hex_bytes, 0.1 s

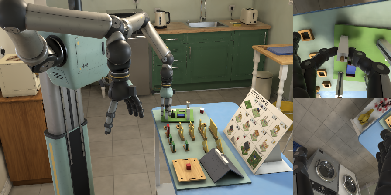R -92 480 948, 0 100 0, 57 0 82, 126, tips 0 -75 145, 23 74 147, 0 74 147, -23 74 147. L 100 831 1778, -1 100 -6, 10 6 99, 12, tips 0 17 144, 23 -78 145, 0 -13 146, -23 -87 141. Base. Camera 1722, -1 39 92, 100 3 0

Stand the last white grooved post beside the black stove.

800800800800800800000800800800800800800800800800800800800801801805800800800FF6800800800800800800800800800800800800800800800
